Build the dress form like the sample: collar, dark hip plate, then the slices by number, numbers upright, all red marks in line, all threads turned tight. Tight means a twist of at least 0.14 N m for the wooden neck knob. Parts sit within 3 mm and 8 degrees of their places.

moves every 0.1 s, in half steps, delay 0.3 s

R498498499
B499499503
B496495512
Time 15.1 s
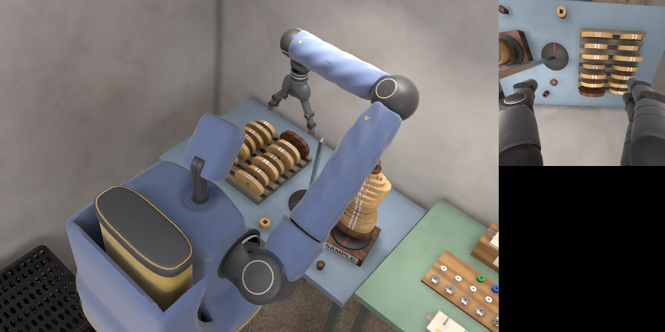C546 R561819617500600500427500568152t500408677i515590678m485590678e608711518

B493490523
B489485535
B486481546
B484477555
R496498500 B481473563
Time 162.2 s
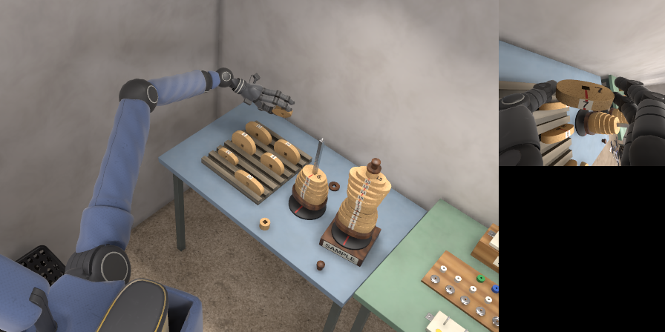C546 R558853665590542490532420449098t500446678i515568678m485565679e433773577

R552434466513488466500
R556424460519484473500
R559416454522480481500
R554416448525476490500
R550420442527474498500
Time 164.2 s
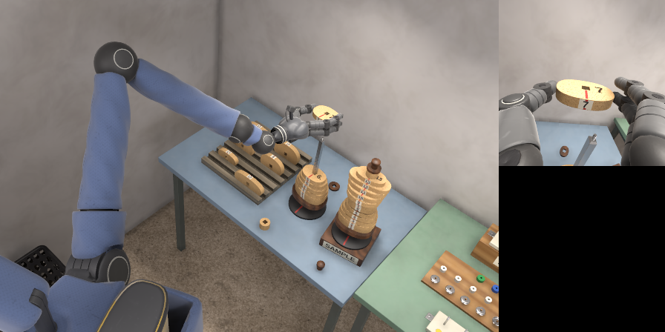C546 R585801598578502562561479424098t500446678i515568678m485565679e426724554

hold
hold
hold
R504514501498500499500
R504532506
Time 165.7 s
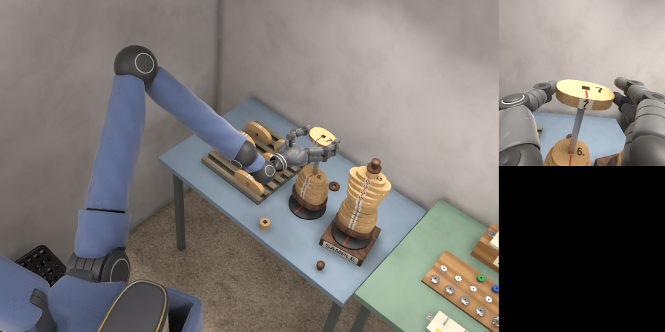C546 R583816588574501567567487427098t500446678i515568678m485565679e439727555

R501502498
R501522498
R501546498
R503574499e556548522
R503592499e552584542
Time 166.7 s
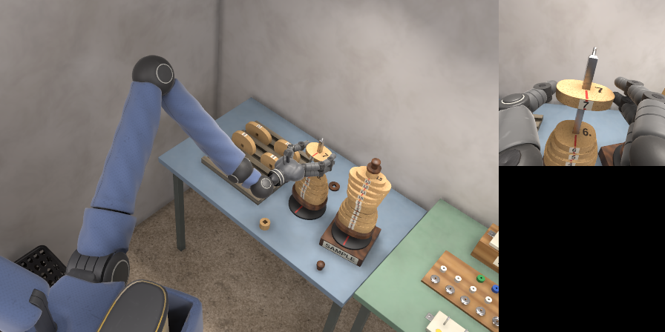C546 R583837588574502568567487427098t500446678i515568678m485566679e450741562

R501542498
R501518498
hold
hold
hold
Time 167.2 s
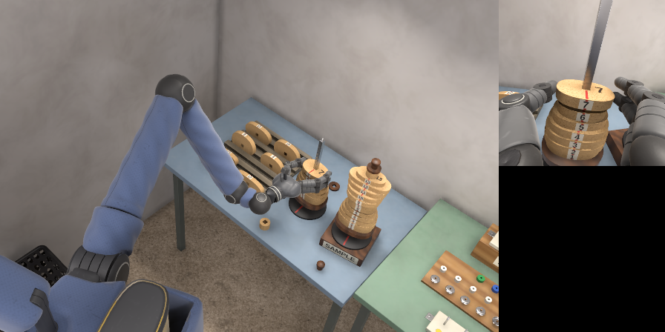C546 R583857588574502568567487427098t500446678i515568678m485566679e464759567

R499498497t500500499m500489501
R497496497t500501500m500500501
R496496494t500499500i500502500m500502500
R490494492t500499501i500503500m500503500
R477488482498500499500t500497501i500505500m500503500
R461486472494504500500t500488500i500507500m500507500
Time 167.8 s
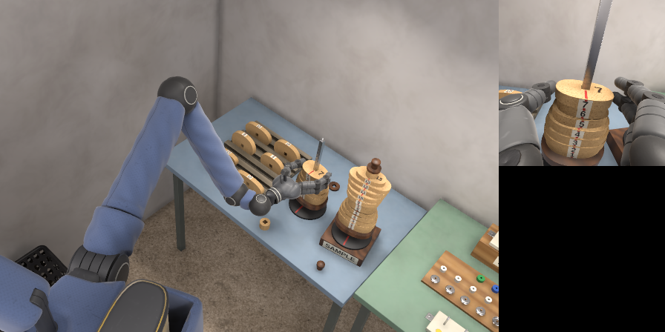C546 R583857588574501567567487427100t500444677i515568678m485566679e465761567

R451502477484510502500t500486499i500504500
R444520489474516505500t500488499i500499500m500502499e449426482
R437532501467518508500t500493499i500498500e446420474
R436536509466516510500e455420472
R439532519464514514500t500498499
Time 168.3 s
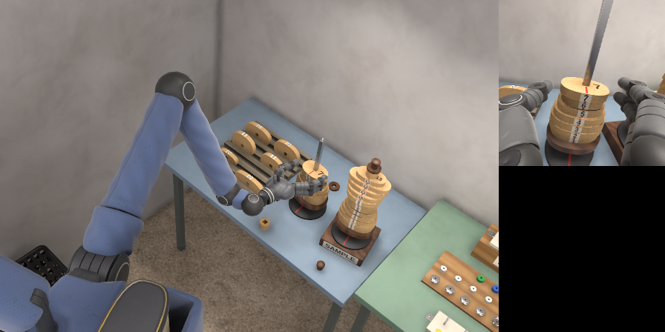C546 R576857584576505565565483426118t500433678i515575678m485573679e462753565

R442528529465512519500
R444522538467508524500
R447518548470506527500
R456514558473504530500
R465510563477502532500e522448455
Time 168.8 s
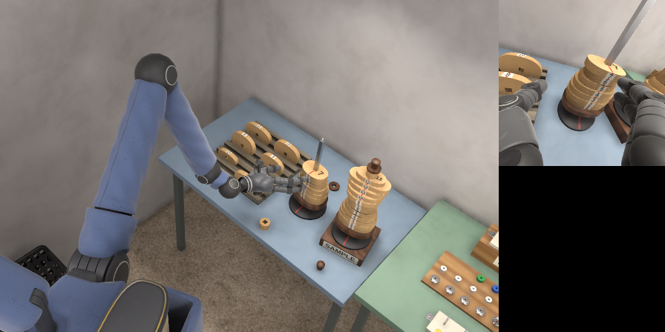C546 R561866587582530548556466425124t500426677i515573678m485572678e451733557

R472504566480498535500
R478500567482496536500
R486496563484496537500
R493496562484496537500
R499496558485496537500
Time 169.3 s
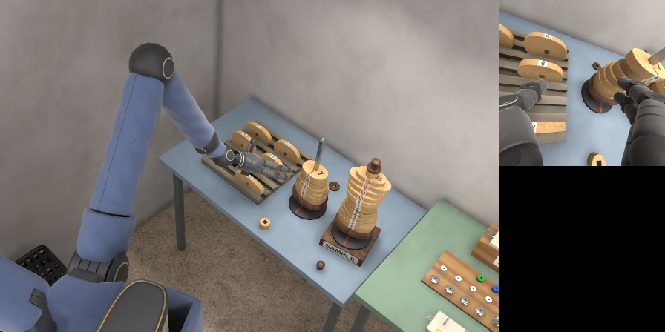C546 R549872603572560536564465431124t500426677i515573678m485572678e452717545

R502498555485496537500
R508498546484498537500
R510500540484498537500
R513502537484498537500
R516504532482498534500
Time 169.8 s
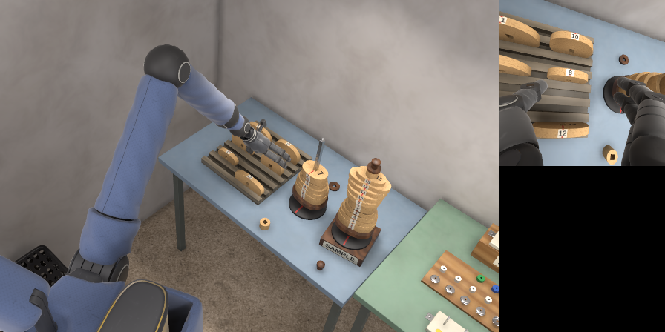C546 R547872619547584527575478438124t500426677i515573678m485573678e464714538

R518506524481500533500
R519510516479500531500
R519510512481500527500
R516508508482500523500
R509502504490500513500
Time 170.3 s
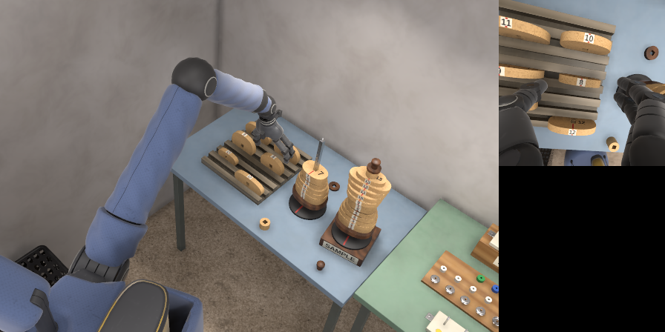C546 R550874629517598512580493441124t500426677i515573678m485573678e482723538

hold
hold
hold
R496520499500502500500
R496546499
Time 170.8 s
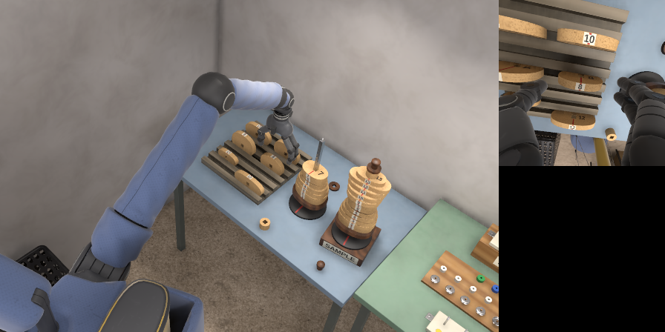C546 R553877631500600500581500442124t500426677i515573678m485573678e492735540

R496562499
R496562499
R496554499
R496544499
R499524497
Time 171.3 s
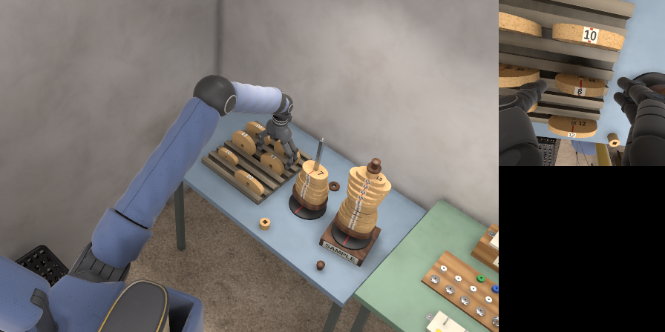C546 R553885631500600500581500441124t500426677i515573678m485573678e494739543

R499506497
hold
hold
hold
hold
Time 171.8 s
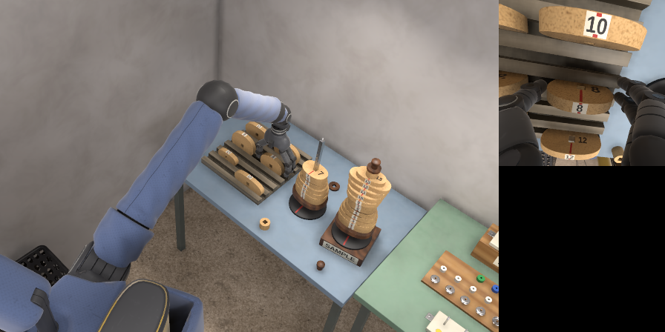C546 R552895631500600500581500441124t500426677i515573678m485573678e495745545

hold
hold
R496496499
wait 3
Rt500511501m500484502
hold
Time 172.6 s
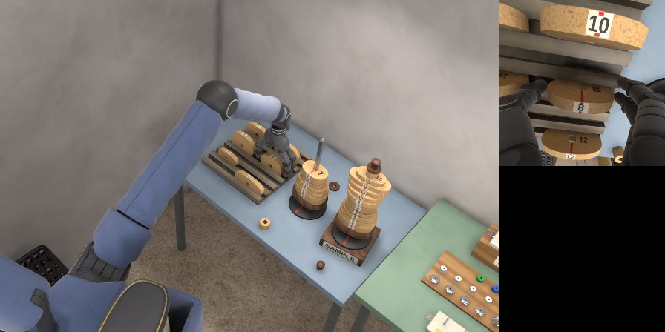C546 R552895631500600500581500441124t500426677i515573678m485573678e495745545

Rt500510501m500485502
Rt500510501m500484501
Rt500512501
hold
hold
Rt500511500
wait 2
R499476497
R499452497
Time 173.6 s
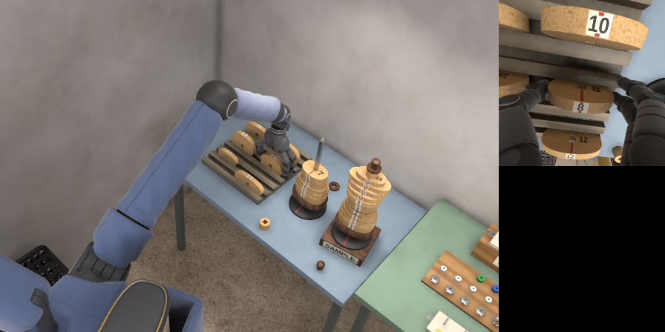C546 R552895631500600500581500441112t500433677i515573678m485563680e495745545

R499424497
R496408499
R497400497500502494500e477458487
R495404496501506486500e461450489
R492426493503510475500e442452499
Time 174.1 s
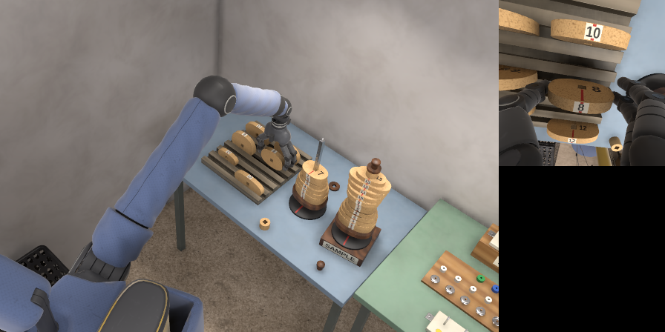C546 R552884631501600500581500441112t500433677i515573678m485564680e493740543

R488448491504512467500e425462511
R490464492506512464500e415472520
R492468493506512462500
R496466494506510462500
R498464495507508464500
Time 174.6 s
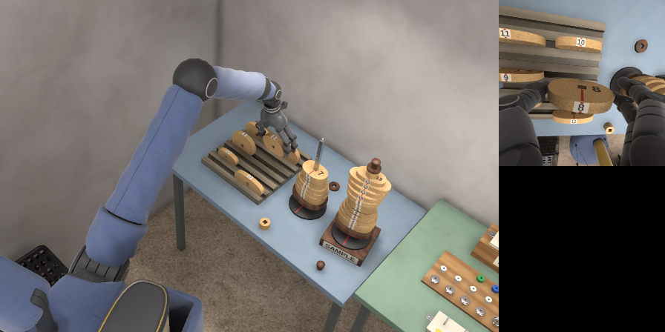C546 R551865629521598503574486435112t500433677i515573678m485564680e480723539

R501462496508508462500
R508462497508508462500
R511460500508506462500
R514458501509504461500
R519454501509502461500
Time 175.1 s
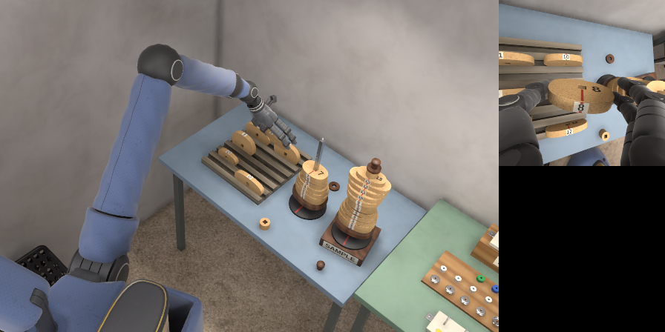C546 R552856628553585506560468427112t500433677i515573678m485564680e457717544

R525452503511498461500
R530448501512496464500
R535444499512494464500
R542438497514490465500
R547438495516488465500
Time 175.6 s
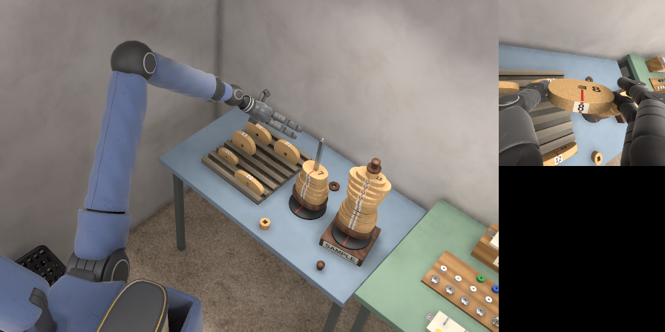C546 R558844630578561512546456423112t500433677i515573678m485564680e438720550

R552432488517484468500
R554430478518480470500
R555426463522478476500
R554428450524476482500
R547432435527474487500
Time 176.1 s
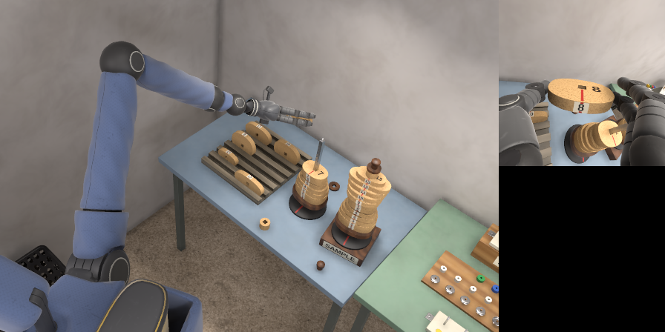C546 R571827629591533527541453421112t500433677i515573678m485564680e430723553

R539438421527474491500e534476479
R532440407529476496500
R525446398530476501500
R514456394530478505500e514492492
R506462397528482506500e483530528
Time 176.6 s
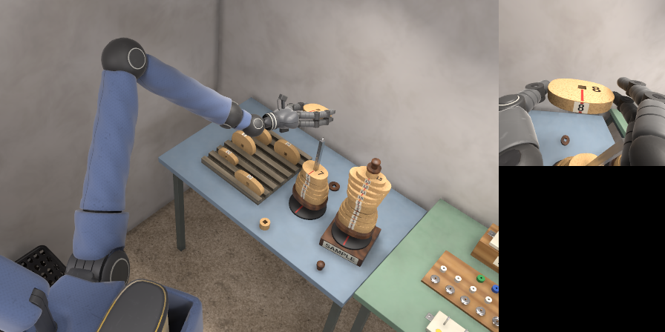C546 R582809614585512552553466422112t500433677i515573678m485564680e433717548

R500472416521486506500e484540537
R499480442516490504500e500526522
R502488467
hold
R501496496500500500500
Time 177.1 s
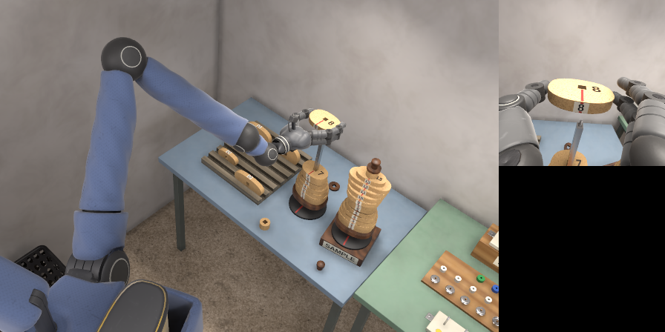C546 R584799589574501567566487426112t500433677i515573678m485564680e433716548

hold
hold
R499518497
R499540497
R501556498
R501560498
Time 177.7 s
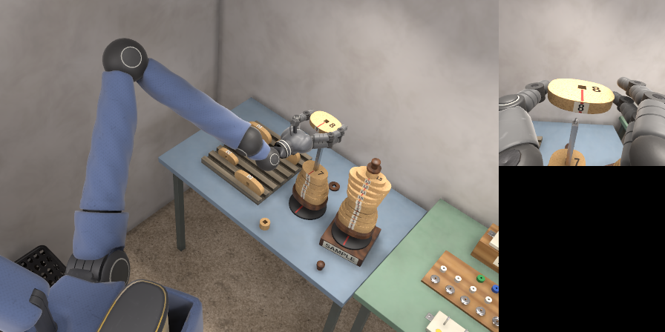C546 R584798587574500568567489427112t500433677i515573678m485564680e433718549

R499552497
R499540497
R500526496500502500500
R499516497
R499508497
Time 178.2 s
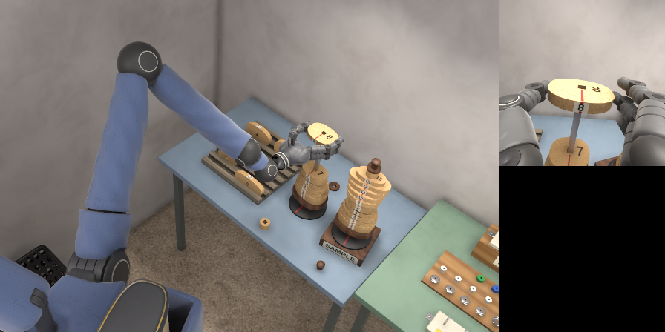C546 R584813587574500568567489427112t500433677i515573678m485564680e442721550

hold
hold
hold
hold
hold
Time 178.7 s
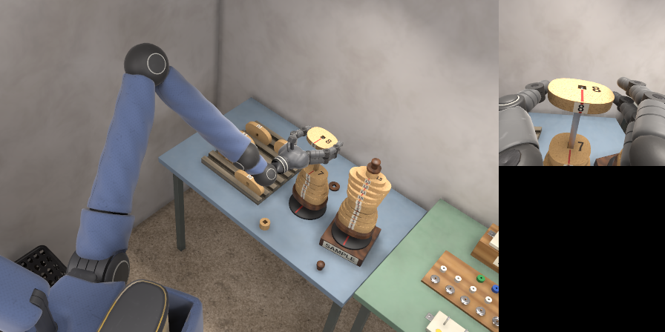C546 R585817587574500567567489426112t500433677i515573678m485564680e447721549

R499518497e528508500
R499542497e552512499
R501568496e565534510
R501582498e559564531
R499592497e553588546
R498590499e553598546
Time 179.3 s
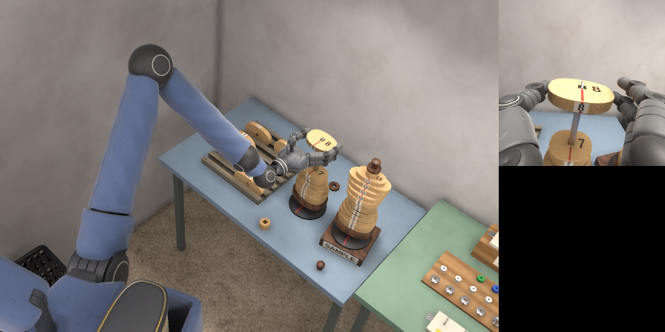C546 R585821587574500567567489426112t500433677i515573678m485564680e451722549

R499582497e550598543
R499570497e544594536
R498552499e538570523
R498534499e532546512
R499514497
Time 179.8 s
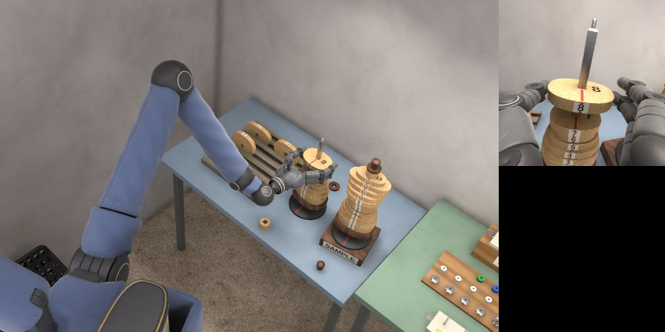C546 R585845587574501567567489427112t500433677i515573678m485563680e463742559

R497502497
hold
hold
R481490484499502502500t500508501m500488501
R461486472495504502500t500503500m500496500
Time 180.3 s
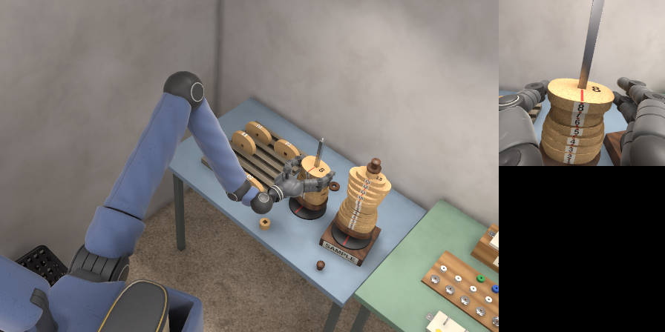C546 R585853587574500567567489427112t500433677i515573678m485563680e470751561

R441498475487510506500t500499500i500501500m500501500e478442479
R432518488479518511500t500496500i500503500m500502500e461432474
R428532504473522515500t500494500i500504500m500504500e453430473
R428538515470520516500t500489500i500506500m500508500e460430470
R432534525470518521500i500503500m500509499e477430461
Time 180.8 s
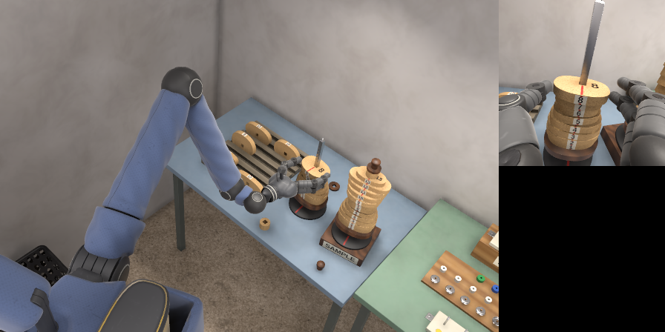C546 R578853583576505564564487425110t500435677i515573678m485563680e468743558

R436528533470516523500i500499499m500508498e487434456
R436522548471512525500e496438455
R440518560472508528500i500499500m500503499e507448455
R446512573475504531500
R451510582476502534500
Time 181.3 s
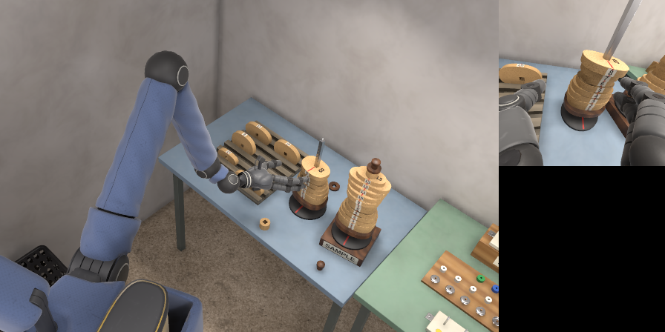C546 R560863587584531545553475419130t500423677i515578678m485573679e460725549

R458504591478498534500
R460500596480494535500
R467496596484492537500
R470494598485490537500
R473494597485490537500e556524498
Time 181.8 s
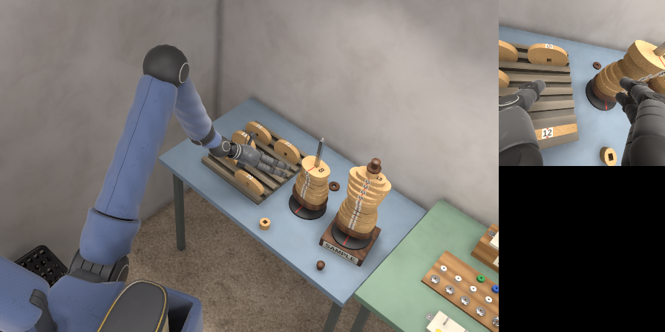C546 R546868608573561531557472423132t500422677i515577678m485576678e462714539

R474496593485490537500
R477498587488490536500
R474500582486490535500
R471506575484490535500
R470510566484492535500
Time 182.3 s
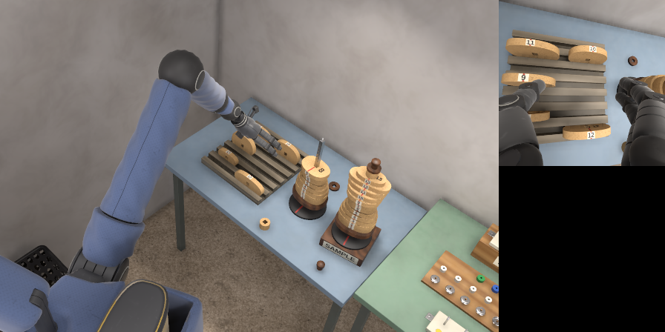C546 R537868634546585525571482432132t500422677i515577678m485576678e473716536

R469516552481494533500
R466520543479496531500
R464524531479496526500
R469522520481498521500
R480512507489500513500
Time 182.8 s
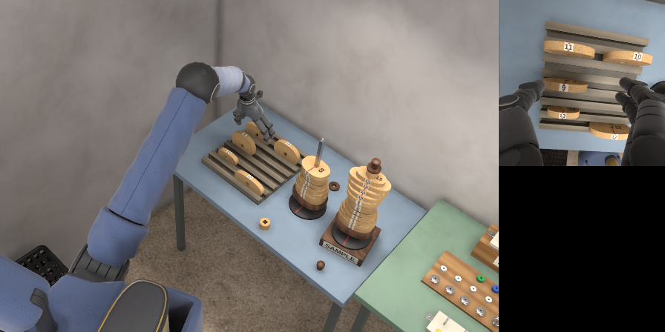C546 R529871653516598513579495439132t500422677i515577678m485576678e482731544

hold
hold
hold
R501522498
R502548501
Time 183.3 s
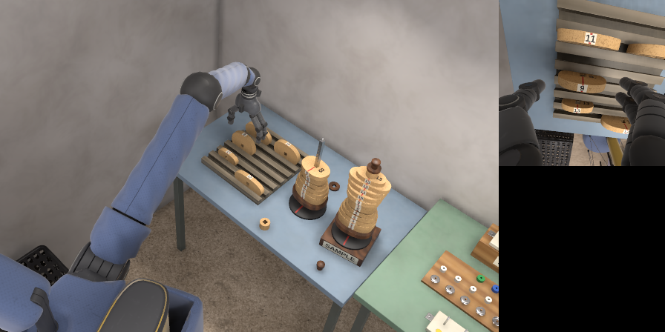C546 R522876658500600499580500440132t500422677i515577678m485576678e483743551

R500564500
R501562498503500499500
R501554496
R499544497
R499524497
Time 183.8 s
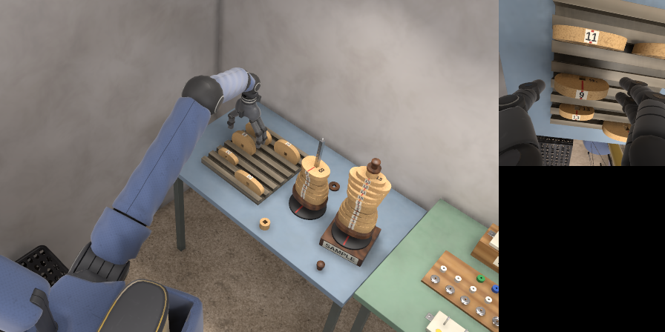C546 R523885658500600499580500440132t500422677i515577678m485576678e485749553

hold
hold
hold
Rt500505500m500493500
Rt500507501m500486502
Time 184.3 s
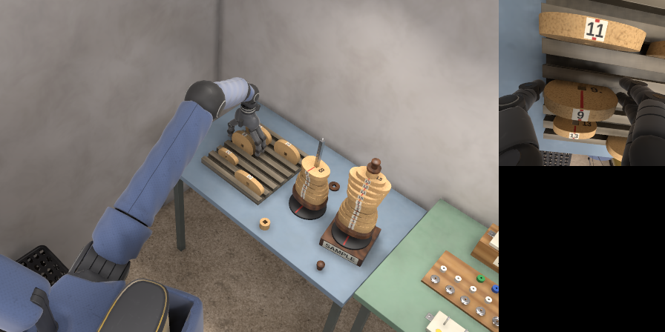C546 R523895658500600500580500440132t500422677i515577678m485576678e486754555

Rt500507501m500486502
Rt500506500m500487501
Rt500506500m500485501
Rt500507500m500484501
Rt500510501
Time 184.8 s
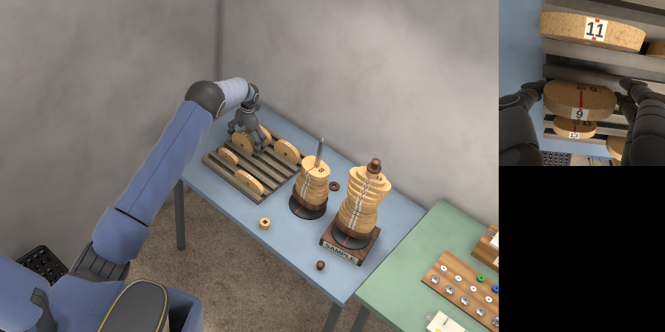C546 R523895658500600501580500440122t500427678i515577678m485567679e486754555

Rt500513502
Rt500516502
Rt500519503
hold
hold
R499476497
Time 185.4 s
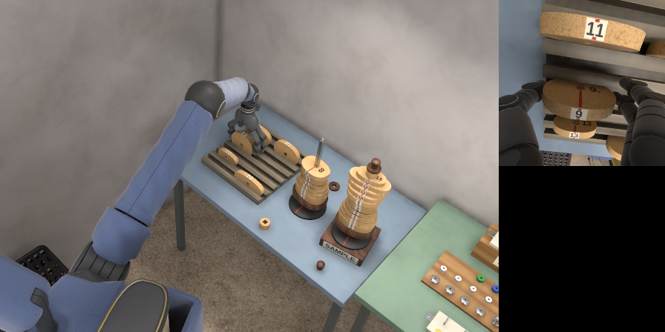C546 R523895658500600501580500440121t500428677i515577678m485566680e486754555

R501452498
R501424498
R500408496501500498500
R503404486502502488500e477452487
R509412478506504479500e463440484
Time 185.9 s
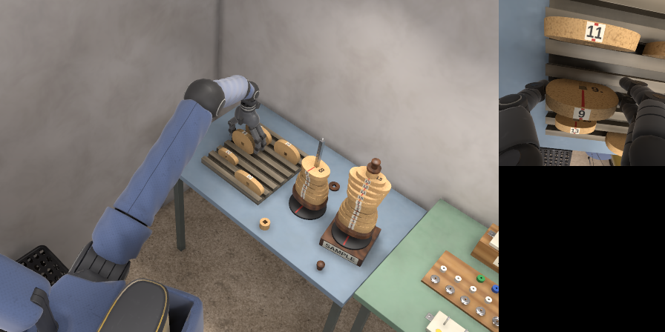C546 R523890658500600501580500440119t500432679i515577678m485569679e485751554

R509432471510506469500e448438486
R510450468511508466500
R513460466512506464500
R515462467513506462500
R517460468513506462500
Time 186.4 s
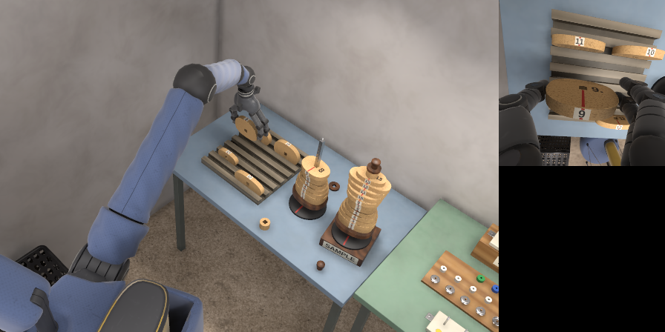C546 R525869654515599505578492438119t500432679i515577678m485569679e477732547

R517458468512506464500
R519458469514506465500
R522458470516504463500
R524458473516502463500
R525456473516502463500
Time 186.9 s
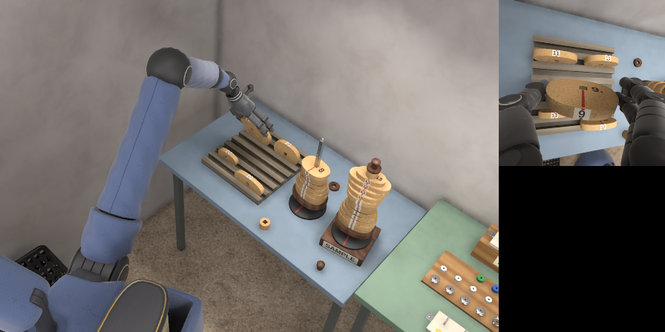C546 R530859646547587515569475432119t500432679i515577678m485569679e461718543

R530456473518502464500
R532454474518500464500
R535452475519498467500
R537450476521496467500
R542448475521494467500
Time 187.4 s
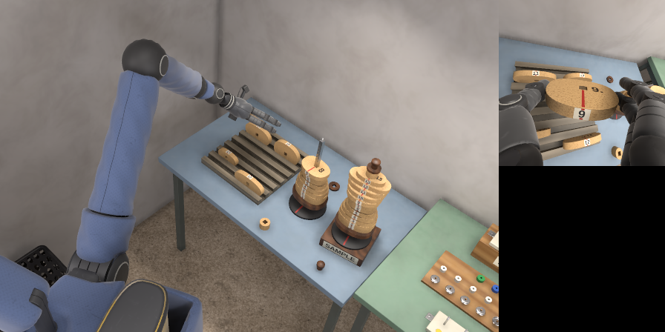C546 R537847640572564525557465426119t500432679i515577678m485569679e446713543

R546446475521492467500
R551444475525490469500
R558440473526486472500
R564436469525484475500e511518515
R568432462526482478500
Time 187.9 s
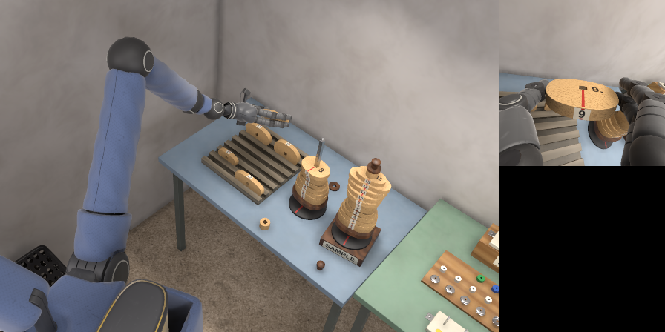C546 R548833634586535538550464421119t500432679i515577678m485569679e437714545

R570430452526480482500
R571430444524478488500
R567432432520480493500
R560436423516482498500
R553442413514486503500e508484484
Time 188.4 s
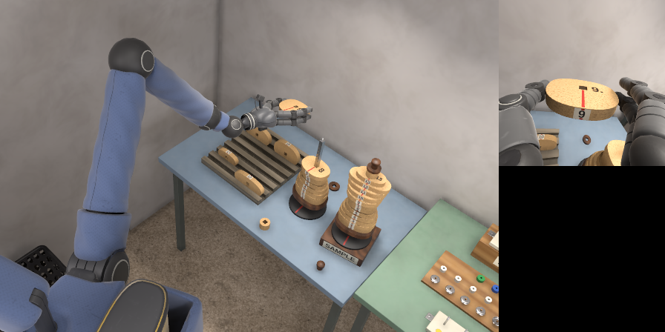C546 R565816626583506556555471422119t500432679i515577678m485569679e438715546

R545448406510490508500e499486487
R537456400506496511500
R530460402505498510500
R521470418503500510500e470526527
R514478441502500507500e466544543
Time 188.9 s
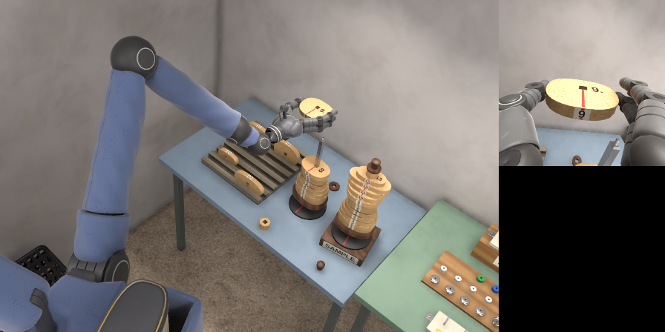C546 R580800605573496568566483427119t500432679i515577678m485569679e440710542

R505490470e479536533
R502494490e497516514
Re503504503
hold
hold
